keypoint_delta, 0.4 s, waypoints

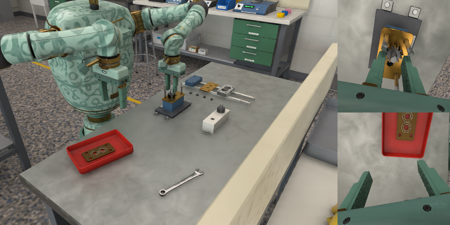R -177 417 772, 0 100 0, -80 0 60, 74. L 12 518 1071, -1 100 0, -80 -1 59, 26. Base. Camera 629, 0 51 86, 100 0 0

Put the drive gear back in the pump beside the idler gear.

R500500500 L525463489496500502503500497 B500500500
